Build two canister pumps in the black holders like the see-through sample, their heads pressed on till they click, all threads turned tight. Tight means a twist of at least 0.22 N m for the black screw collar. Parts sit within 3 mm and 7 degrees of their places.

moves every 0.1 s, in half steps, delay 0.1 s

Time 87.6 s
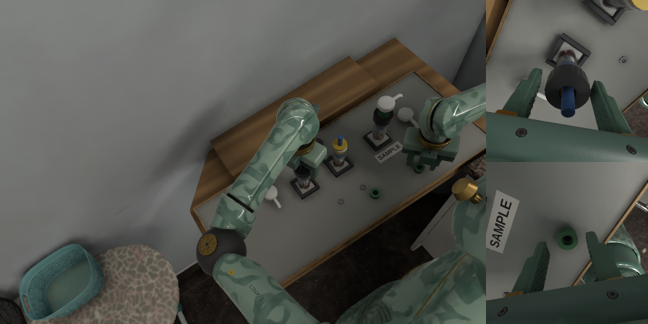C561 R567732356501600499594499466044e636662370 L494713353501600499589499454058e453666293

L500500498500394500500
L502498500500396500500
L502498500500396500500
L500500498500396500500
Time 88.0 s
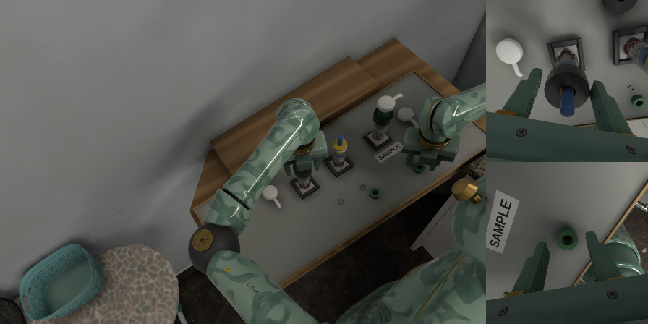C561 R566733356501600499594498466044e636662370 L494713352501600500598499522058e451662293

L500498498500396500500
L500498500500396500500
L500500500500396500500
L500500500500396500500
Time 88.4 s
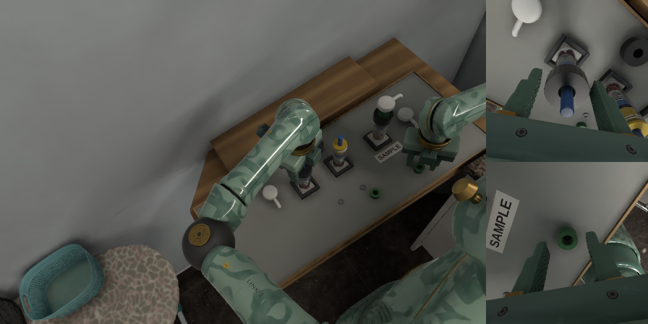C561 R566732356501600499594499466044e636662370 L494713352501600500552500585058e451656294

L500498498500396500500
L501498498500396500500
L502498500500396500500
L500498500500396498500
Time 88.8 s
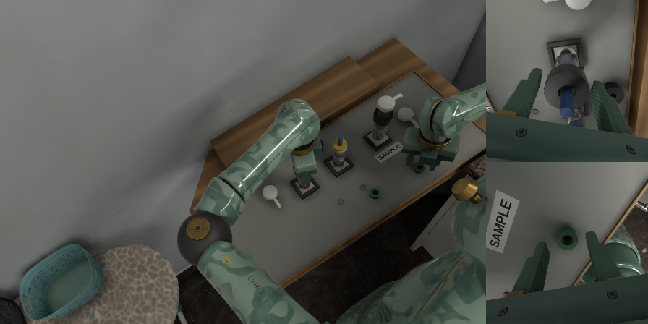C561 R566732356501600499594499466044e636662370 L494713352501600500466500594058e451648295

L500498498500396498500
L500498498500394500500
L502498500500396500500
L502498500500396500500
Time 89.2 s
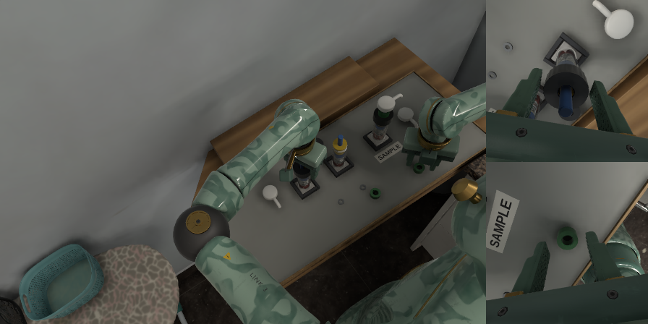C561 R566732356501600499594499466044e636662370 L494713352501600500409501541058e451642295

L500500498500396500500
L500500498500396500500
L500498500500396500500
L500498500500396498500
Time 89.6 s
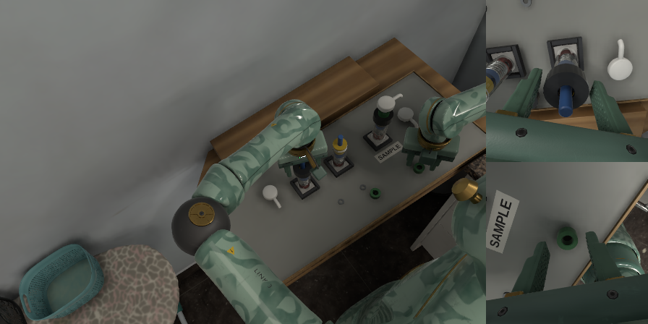C561 R566732356501600499594498466044e636662370 L494713352501600500407501463058e453636296

L500498500500396498500
L500498498500396500500
L501498498500402500500
L502500500500440500500
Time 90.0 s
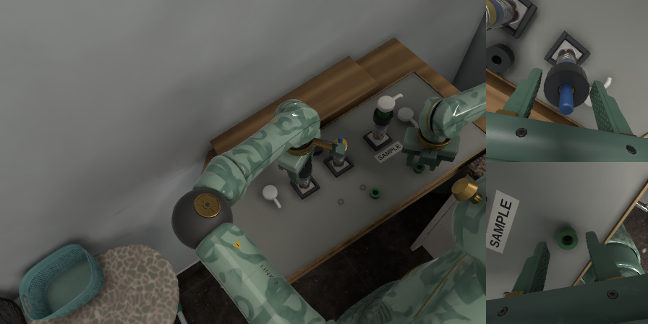C561 R566732356501600499594498466044e636662370 L494713352501600500460500408058e455630297

L500500500500480500500
hold
L500498498
L500498498500500500460
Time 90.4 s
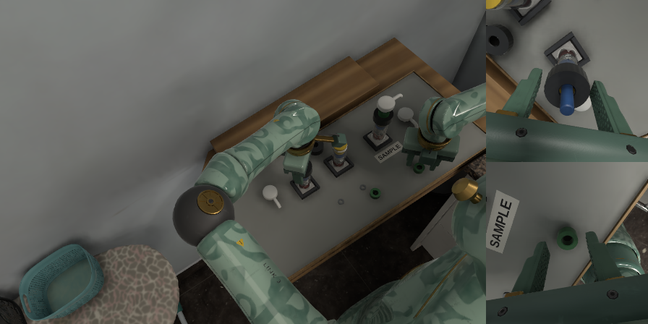C561 R566732356501600499594499466044e636662370 L494713353501600500468500405058e456629297

L502498500500500500460
L500500500500500500460
L500500500500500500490e502494500
L500500498500508500490
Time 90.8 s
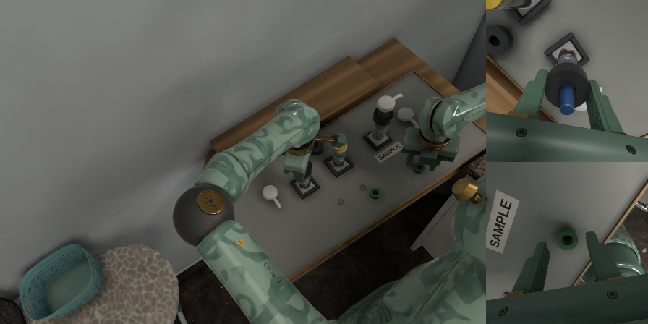C561 R566732356501600499594499466044e636662370 L494713353501600500468500405044e456629297

L501500498500546500490
L500500500500584500500
L500500500500600500500
L500500500500604500500
